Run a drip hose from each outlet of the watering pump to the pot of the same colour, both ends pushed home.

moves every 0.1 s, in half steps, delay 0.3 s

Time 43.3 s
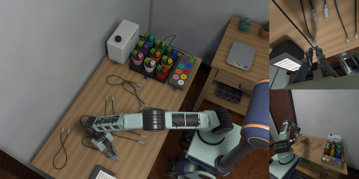C560 R473854353533590473563501578012e520746357

R546438583477464520500e546434558
R546438583478468522500
R546438583480470523500
R546440583483472526500
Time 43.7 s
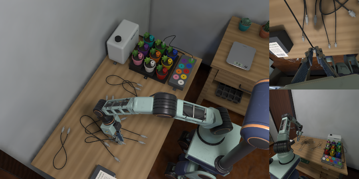C560 R481842368528592473540514591012e530727364

R545440581489472527500
R545438581492472527500
R546440580495472528500
R546442580495472528500
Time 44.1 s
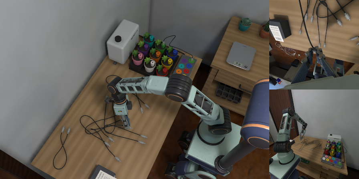C560 R493827388516592464511535593012e543714377

R554446584495472528500
R563454590495472525500
R576470591495476521500e539486527
R587488591495482518500e529494529
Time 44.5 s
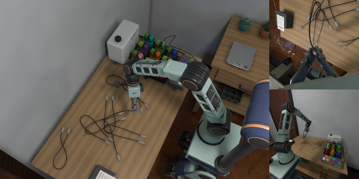C560 R503814405503592462483538591012e558704385

R600512587498488516500
R605534577504494509500
R608554567510502508500
R609566562513510506500
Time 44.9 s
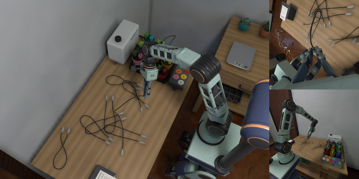C560 R521809424494591458464537586012e568701391

R604564565514518510500
R600560573513524513500
R595554581514532517500
R585546587513540520500
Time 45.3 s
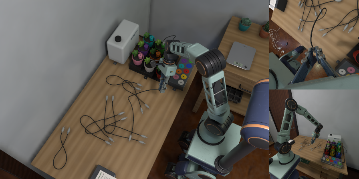C560 R544821439486592465465529589012e574701398

R577536593516548523500e533520560
R567530597515552526500e537522559
R557522596516554528500e545522556
R549518595519556528500e551522550
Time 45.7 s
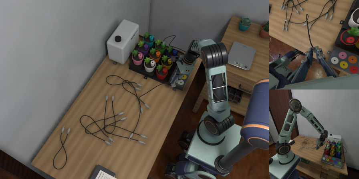C560 R564832456465592480486517598012e580703409

R545516595520558530500e551524548
R541514597520560533500e550530549
R539512597517560532500
R537514595516560528500
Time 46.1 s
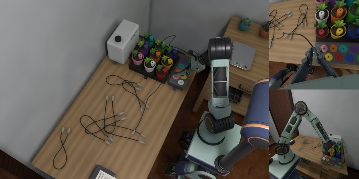C560 R576837477444583509525506597012e589708421

R535518595514558524500
R534522593511558519500
R527526580508552512500
R516530564506542508500
